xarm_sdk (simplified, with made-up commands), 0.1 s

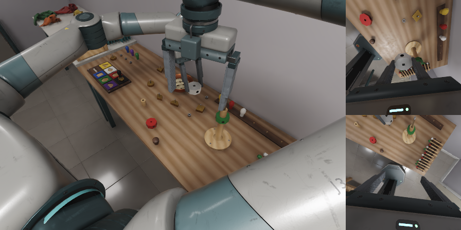R 428 -180 498, 0 0 -100, 0 -100 0, 128. L 686 -50 293, -21 -30 -93, 83 -56 0, 58. Base. Camera 113 -325 803, 56 39 -74, 52 -85 -5
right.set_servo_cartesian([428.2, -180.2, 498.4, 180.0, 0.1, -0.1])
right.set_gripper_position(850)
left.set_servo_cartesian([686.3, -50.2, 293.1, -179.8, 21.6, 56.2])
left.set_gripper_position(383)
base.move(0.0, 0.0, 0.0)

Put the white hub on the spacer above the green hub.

right.set_servo_cartesian([428.2, -180.3, 498.3, 180.0, 0.0, -0.1])
left.set_servo_cartesian([684.6, -109.2, 359.8, -179.9, 21.9, 61.7])
left.set_gripper_position(315)
base.move(0.0, 0.1, 0.0)
